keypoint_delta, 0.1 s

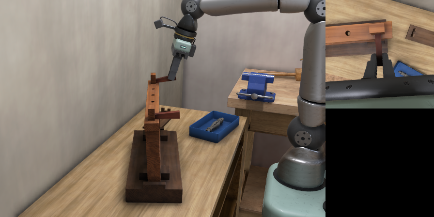R 36 319 1179, -26 96 -1, -2 0 100, 11. Base. Camera 568, 1 34 94, 100 -2 0

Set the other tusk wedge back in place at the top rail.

R514511500473491510473491489 B500500500
